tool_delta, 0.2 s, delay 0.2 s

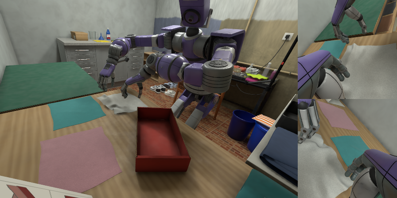R -216 343 780, 0 100 2, -37 2 -93, 55, tips 15 12 124, 21 82 126, 4 82 126, -13 83 122. L -62 342 686, -1 100 1, 100 1 -7, 56, tips 15 -11 124, 21 -82 125, 4 -82 125, -13 -83 122. Base. Camera 406, 4 46 89, 100 -8 0

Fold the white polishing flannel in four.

R511498503499501520501t500500500i500500500m501500500r500501500 L473503499500500472499t500500500i500500500m500500500r500500500 B500500500
